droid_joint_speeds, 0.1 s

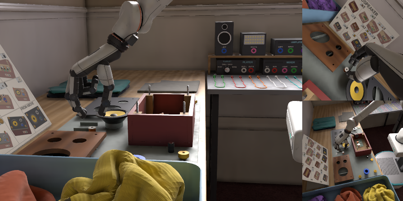R joints -1 28 101 33 24 -61, 722 78 84, 0 -1 -100, 92 38 0, 32, tips 22 40 177, 34 93 179, 9 93 178, -14 57 94, -30 56 85. Torso joints 450. Base. Camera 257 999 347, 29 -93 -23, -96 -29 -2

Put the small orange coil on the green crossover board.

[0.00, 0.01, 0.00, 0.02, -0.01, -0.01, 0.76, 0.000, 0.000, 0.000, 0.000, 0.000, 0.000, 0.000, 0.000, 0.000, 0.000, 0.000, 0.000, 0.000, 0.000, 0.000, 0.000, 0.000, 0.000, 0.00]
